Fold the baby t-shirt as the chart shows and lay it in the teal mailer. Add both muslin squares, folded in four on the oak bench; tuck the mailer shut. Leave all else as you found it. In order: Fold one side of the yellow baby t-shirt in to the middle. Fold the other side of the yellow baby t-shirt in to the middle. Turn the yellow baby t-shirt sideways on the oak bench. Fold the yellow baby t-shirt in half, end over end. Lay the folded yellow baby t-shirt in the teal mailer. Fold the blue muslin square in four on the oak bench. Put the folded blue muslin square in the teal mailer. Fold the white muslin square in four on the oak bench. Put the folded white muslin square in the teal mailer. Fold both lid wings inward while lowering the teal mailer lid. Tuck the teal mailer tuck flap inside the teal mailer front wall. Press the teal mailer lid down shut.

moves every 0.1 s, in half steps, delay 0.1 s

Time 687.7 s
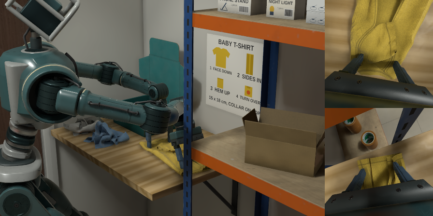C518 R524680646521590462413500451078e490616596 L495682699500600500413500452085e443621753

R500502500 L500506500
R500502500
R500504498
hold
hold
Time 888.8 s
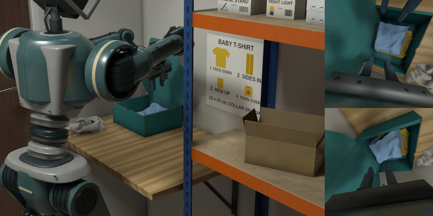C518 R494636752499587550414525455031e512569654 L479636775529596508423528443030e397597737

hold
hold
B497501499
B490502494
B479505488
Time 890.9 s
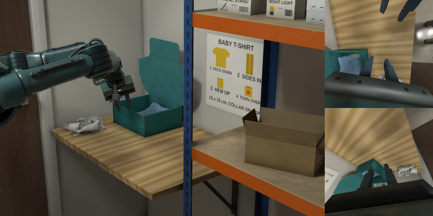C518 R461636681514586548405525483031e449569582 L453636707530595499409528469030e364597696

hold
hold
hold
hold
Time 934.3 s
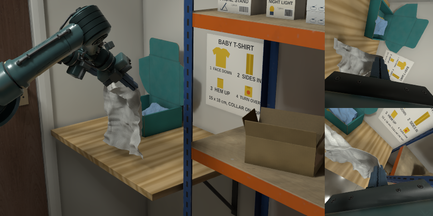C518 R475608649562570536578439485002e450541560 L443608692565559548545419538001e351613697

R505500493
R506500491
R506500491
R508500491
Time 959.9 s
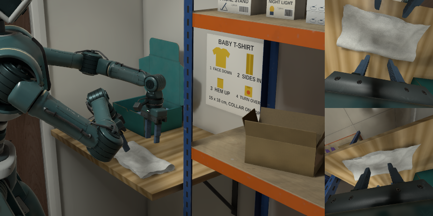C518 R462667659535591521449500586050e454627574 L488666674493600495449500586050e430601718

hold
hold
R502506500500500500496 L500506500500500500496
R504522503 L496524497
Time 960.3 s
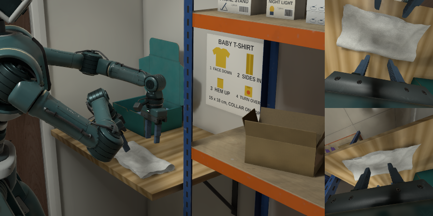C518 R462667659535591521449500586046e454627574 L488667674493600495449500586050e430602718

R506538503500502500500 L493540495500502500500
R507544503 L493546493
R509544504500502500500 L493546493500502500500
R509542504 L493546495500504500500
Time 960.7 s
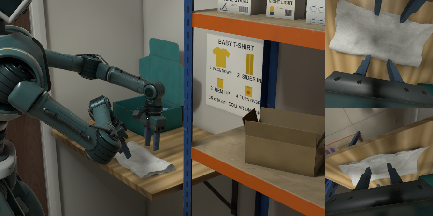C518 R464676660535592520450500587046e452630574 L486676673492600495450500586046e429606716

R507538503 L495540495
R504524503 L496524497
R502510502 L498510500
R502504500 L500502500
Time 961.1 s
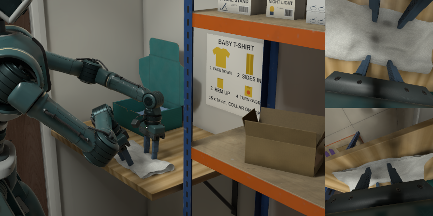C518 R465681661535592520450500587046e451631575 L486682672492600495451500587046e429609715

R502506500 L500502500
R502508500500502500500 L500502500
R502508500 L500506500
L500508500
hold
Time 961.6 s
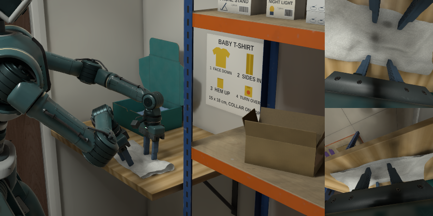C518 R465682661535591520451500587046e451631575 L485683672493600496451500587047e429609715

L500508500
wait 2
R502506500500500500493 L500506500500500500493
hold
R502508498 L498508500500500500493
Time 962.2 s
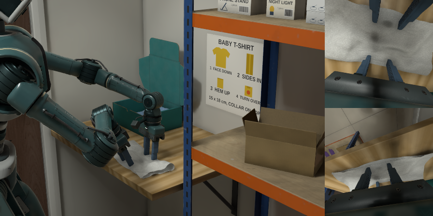C518 R465682661535591521451499587040e451631575 L486683672493600496451500587040e429609715

R502508498498500500493
L498506500498500502493
R500508498498500502493
L500508500500500502493
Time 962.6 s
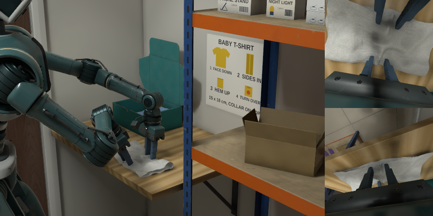C518 R465682661536591520451500587028e451631575 L486683672493600496451500587027e429609715

R500508498500500500493
L498508500500500500493
R500508498500500502493
L498508502500500502494
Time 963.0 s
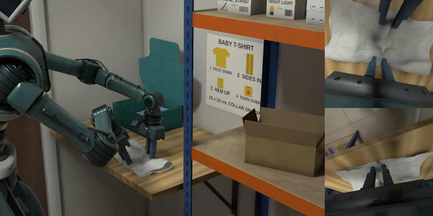C518 R465682661536591521450500587015e451631574 L486683672493600496451500587014e429609715

R500510498498500502495
L498506502500500502497
R500508500500502500497
L498508502
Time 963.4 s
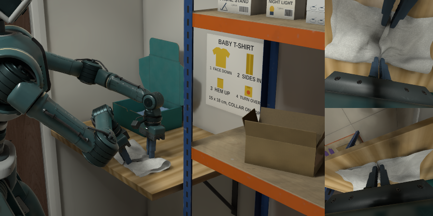C518 R465682661536591521451500587007e451631575 L486683672493600495451500587004e429609715

R500508498498500502500
L498508502500500500497
R500508498500500502497
hold
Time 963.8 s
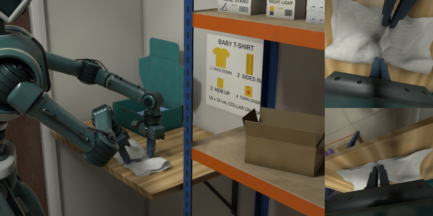C518 R465682661536591520451500587006e451631575 L485683672493600495451501587002e429609715

R500510498 L500508502502500502500
hold
hold
hold
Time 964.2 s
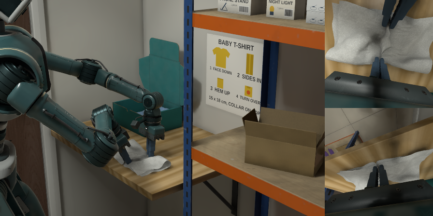C518 R465682661536591521451499587006e451631575 L485682672493600496451500587002e429609715

hold
R500508498
hold
L500506502
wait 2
R499498496498500500500 L499492506500498500500
R495486493496498501500 L497476507500496500500
R494468497496496501500 L497462507498494500500
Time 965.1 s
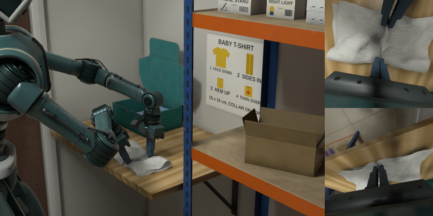C518 R465680661535591520450501587003e451631574 L485680673493600496450500587002e428608716

R494454499498494500500 L495454505498492500500
R494454501498492500500 L495454505498492500500
R496460499498492500497 L493458507498490498500
R496462499498490500500 L492460509498488498500
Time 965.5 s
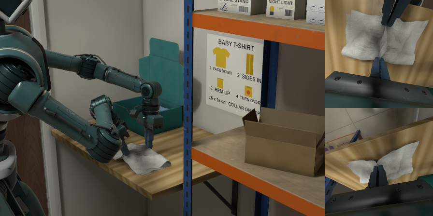C518 R464670660535591521445502584002e454627575 L483670674494600493444502583002e427605721

R496464497498488498500 L490462508498488500500
R496464497498486498500 L490464508498486500500
R496466497498486498500 L490466508498482498500
R496468497498484498500 L490466510498482498500
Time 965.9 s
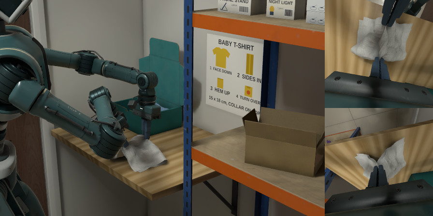C518 R463663660535591523438504578002e457624574 L481663675496600491436504577002e424602726

R496472497496482499500 L488468510498482498500
R496474497498482500500 L488472510498480498500
R496476497498484498500 L488476510498480500500
R498480498498484498500 L488480508498482500500e486488520
